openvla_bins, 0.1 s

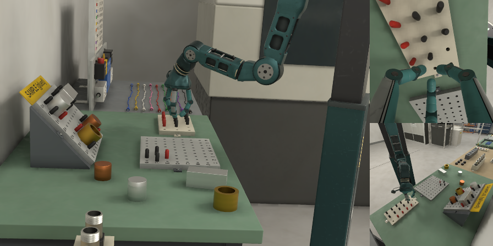R -31 -37 1893, -6 97 24, 72 21 -66, 24, tips 0 -20 152, 17 10 153, -17 10 152. Base. Camera 499, 6 -97 -24

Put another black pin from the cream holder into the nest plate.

129 135 135 128 128 128 40 128 128 128 128 128 128 128 128 128 128 128 128
